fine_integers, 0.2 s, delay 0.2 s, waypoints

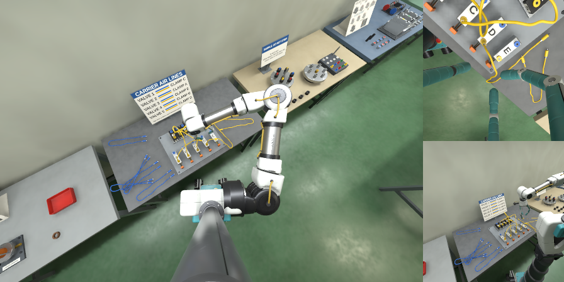R 425 15 278, 10 -22 -97, 75 -62 22, 44, tips 0 -47 199, 17 10 199, -17 10 199. Base. Head -2 69. Camera 33 -6 1140, 36 -1 -93, -4 -100 0
42487,1517,27817,26291,12128,-98,4417,0,-4689,19928,1664,960,19909,-1650,1012,19914,0,0,0,-370,12000

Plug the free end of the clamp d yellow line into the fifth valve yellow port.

42623,1403,27738,26040,12765,-142,4438,0,-4623,19913,1695,967,19918,-1674,1018,19917,2,-41,-1,-370,12000
